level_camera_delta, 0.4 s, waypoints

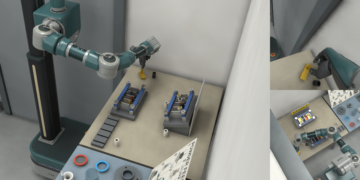R 97 1094 1603, 0 100 0, -25 0 97, 11, tips 15 28 124, 16 65 126, 6 44 74, -10 40 66, -21 39 60. Base. Camera 1170, 3 63 78, 100 -5 0

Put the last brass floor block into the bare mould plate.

R501524498500500500499t500500500i500500500m500500500l500500500 B500500500
